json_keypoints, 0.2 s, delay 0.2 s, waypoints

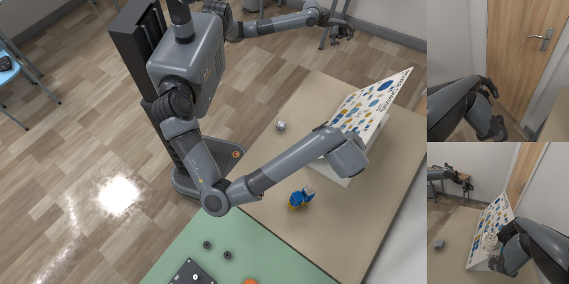R 560 -140 261, -26 23 -94, 65 76 0, 29, tips 16 22 123, 25 68 125, 6 68 125, -13 42 57. L 570 521 119, 48 -47 -74, -71 -70 -1, 22, tips 17 -20 107, 26 -73 109, 6 -44 75, -13 -40 66. Base. Camera 404 -598 1003, -25 44 -86, 94 32 -11
{"right": {"points": [590.9, -167.1, 373.8, 544.0, -158.8, 260.9, 575.8, -121.4, 261.1], "thumb": [15.9, 22.3, 123.3], "index": [25.4, 67.6, 125.2], "middle": [5.6, 68.1, 124.5], "ring": [-13.5, 42.1, 57.1]}, "left": {"points": [512.3, 577.2, 208.2, 554.9, 506.5, 118.7, 584.5, 535.9, 119.3], "thumb": [17.1, -20.0, 107.4], "index": [26.3, -72.8, 109.1], "middle": [5.6, -43.8, 74.9], "ring": [-13.1, -40.4, 66.3]}, "base": [0.0, 0.0, 0.000]}

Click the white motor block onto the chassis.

{"right": {"points": [620.1, -281.2, 300.9, 553.7, -234.1, 211.0, 579.8, -210.5, 211.0], "thumb": [20.5, 55.5, 111.6], "index": [23.4, 48.6, 119.2], "middle": [5.6, 52.0, 118.4], "ring": [-13.3, 41.3, 57.8]}, "left": {"points": [512.1, 577.4, 208.5, 554.5, 506.6, 118.9, 584.5, 536.3, 119.5], "thumb": [16.7, -20.0, 107.6], "index": [26.7, -73.7, 109.0], "middle": [5.6, -44.4, 73.4], "ring": [-13.2, -40.4, 66.4]}}
